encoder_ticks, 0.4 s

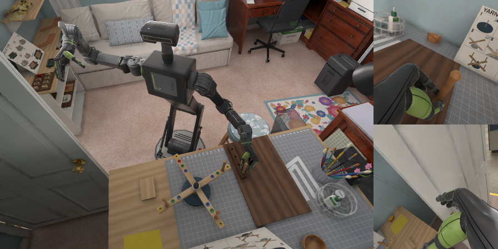R joints 81 86 -20 112 -77 85 -89, 370 -336 1387, 41 77 -49, 84 -52 -13, 96, tips 15 -12 123, 21 106 124, 4 106 125, -13 107 122, -28 104 102. L joints -26 19 56 115 43 -49 58, 321 584 940, 79 -18 -58, -21 -98 0, 2, tips 14 -33 124, 16 -56 126, 6 -44 66, -10 -41 58, -21 -40 52. Torso joints 464. Base. Camera 854 493 1970, -54 -26 -80, -39 92 -3
2975,3025,1821,3323,1171,3019,1033,96,15,-12,123,21,106,124,4,106,125,-13,107,122,-28,104,102,1751,2266,2683,3358,2535,1488,2708,2,14,-33,124,16,-56,126,6,-44,66,-10,-41,58,-21,-40,52,464,0,0,2048

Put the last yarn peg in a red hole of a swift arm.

2974,3027,1821,3324,1172,3017,1033,96,15,-12,123,21,106,124,4,106,125,-13,107,122,-28,104,102,1665,2260,2703,3445,2655,1465,2663,0,17,-47,120,19,-41,120,7,-45,63,-10,-41,57,-21,-41,51,465,0,0,2048
